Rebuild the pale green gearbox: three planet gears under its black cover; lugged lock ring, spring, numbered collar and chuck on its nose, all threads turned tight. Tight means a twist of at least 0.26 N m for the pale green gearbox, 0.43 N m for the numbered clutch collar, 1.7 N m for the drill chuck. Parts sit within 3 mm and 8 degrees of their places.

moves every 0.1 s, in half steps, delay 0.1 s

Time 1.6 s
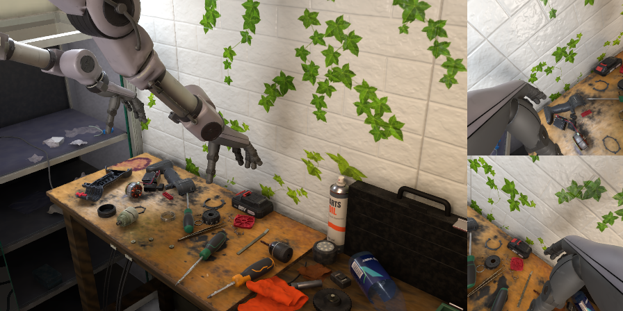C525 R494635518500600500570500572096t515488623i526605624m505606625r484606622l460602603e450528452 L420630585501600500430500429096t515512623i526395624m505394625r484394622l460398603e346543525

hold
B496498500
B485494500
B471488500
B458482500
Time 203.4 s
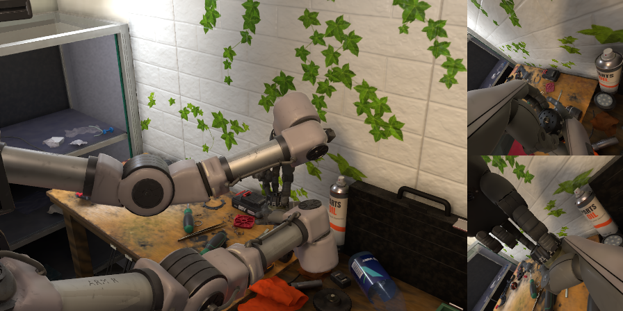C525 R511651496416515552554515583003t528565599i526608622m505557621r489554622l460602603e482620395 L523638493496598481532483407049t515485624i523421625m505421625r489460566l473462559e460605446

L500500500500528494500t500494499i500503499m500503499
L500500497498558489500t501476495i499510498m500510497r500500498l500500498
L500500497495588483500t503462488i499518496m500518494r500500497
L497500500496604480500t504458485i498522495m500521492r500500497l500500497
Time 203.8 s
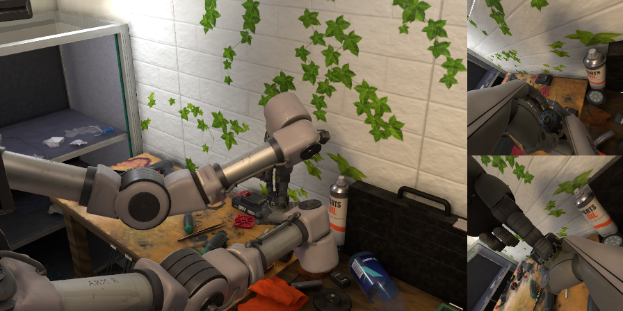C525 R511651496416515552554515583003t528565599i526608622m505557621r489554622l460602603e482620395 L523638493496598481508481402046t515483624i523423625m505423625r489460566l473462559e458613443

L498500501496606480500t504458485i498524495m500523492r500500497
L498498501496606480500r500500497l500500498
L498498501496604480500r500500497l500500498
L500500500496604480500i498523494r500500497l500500498
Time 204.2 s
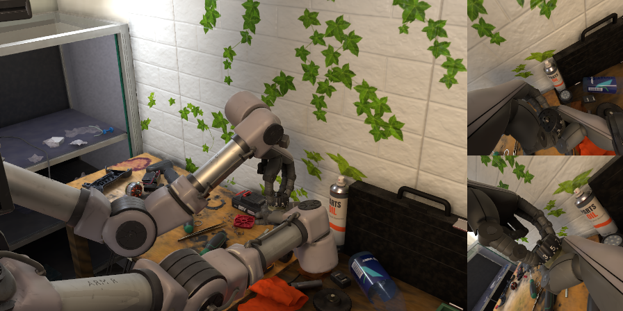C525 R511652496416515552554515583003t528565599i526608622m505557621r489554622l460602603e482621395 L522638493496598481435483426044t515482624i523423625m505423625r489460561l473462556e450626444

L498500501496604480500
L497500500494604481500r500499497l500499498
L498498501493606480500
L498500501493606480500
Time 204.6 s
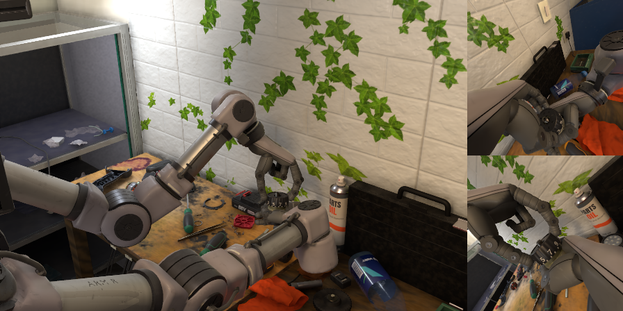C525 R511652496416515552554515583003t528565599i526608622m505557621r489554622l460602603e482621395 L522638492496598482400495495044t514482624i523424625m505424625r489460558l473462553e445628459

L498500501494602481500r500499499l500499498
L498498501494588484500
L498498501494568487500
L497498500498538491500t506457484r500499499l500499500
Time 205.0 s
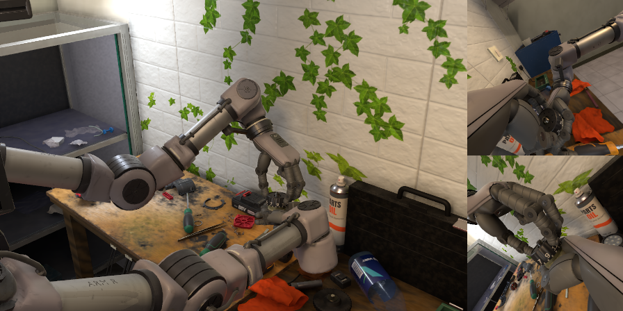C525 R511652496416515552554515583003t528565599i526608622m505557621r489554622l460602603e482621395 L522638493496598481423509563044t514482624i523424625m505424625r488458556l472461551e446615472

L497500500
hold
hold
Lt505467491i499517497m500517495
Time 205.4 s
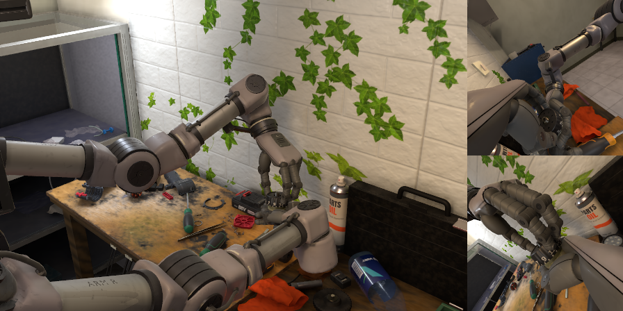C525 R511652496416516552554515583003t528565599i526608622m505557621r489554622l460602603e482621395 L522638493497598480436513575044t514482624i523424625m505424625r488457555l472460551e448609475

Lt501488498i500506499m500506499
L500500500t500501500i500499500m500499500
L500500500500496503500
L500500500501488504500i500499500m500499500
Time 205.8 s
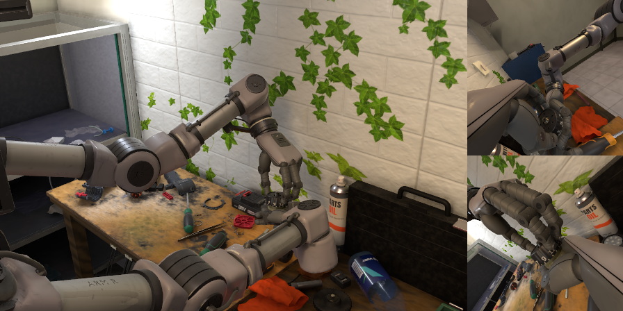C525 R511652496416516552554515583003t528565599i526608622m505557621r489554622l460602603e482621395 L522638493497598480435513575046t513484624i523423625m505423625r488457555l472460551e448609475

L500500500502476506500t500499500i500499500
L500500500503444513500t501502500i500497500m500497500
L500502500503412519500t501506500i501493500m500493500r500501503l500501502
L500502497504396520500t501507500i501493500m500493500r500501505l500501504
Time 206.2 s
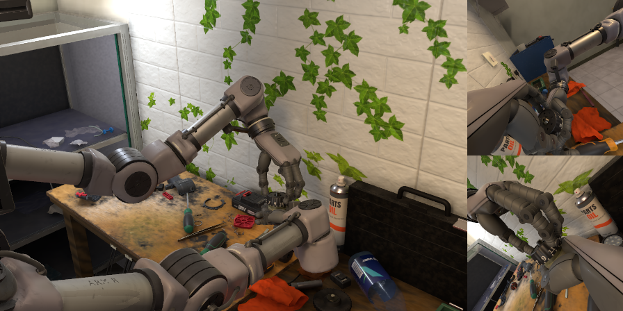C525 R511651496416515552554515583003t528565599i526608622m505557621r489554622l460602603e482620395 L522638493496598481420508559050t513486624i523421625m505421626r488457555l472460551e446616472

L502500499504394520500t501503500i500496500m500496500r500501506l500501504
L503498500504394520500t501500500i500501500m500500499r500501506l500501505
L503498500506392522500m500502500r500501505
L503500500506396522500t500499500m500502500r500501504l500501503
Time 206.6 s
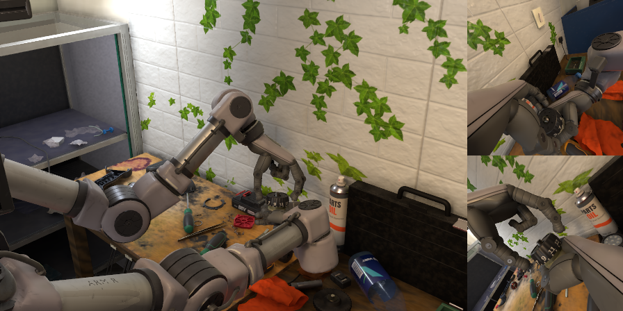C525 R511652496416515552554515583003t528565599i526608622m505557621r489554622l460602603e482620395 L522638493496598480402493484061t515491624i524415625m505415625r489459562l473461556e445628457

L503500500507394523500t500499500m500502500l500501502
L503500500507394523500
L503498500507394523500
L503500500507396523500
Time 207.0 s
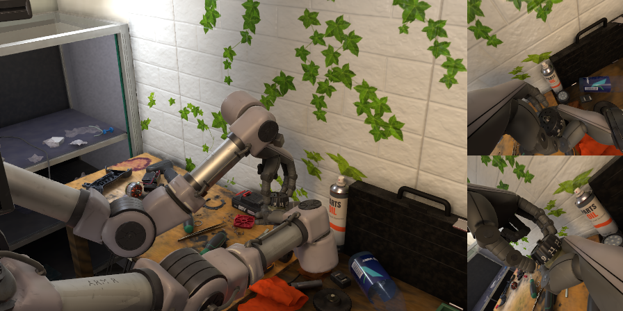C525 R511652496416515552554515583003t528565599i526608622m505557621r489554622l460602603e482620395 L522638493497598480444481419058t515490624i524417625m505417625r489460566l473462559e451625444

L503500500507396523500
L501498502506412519500
L500498503505432514500
L500498503502462509500
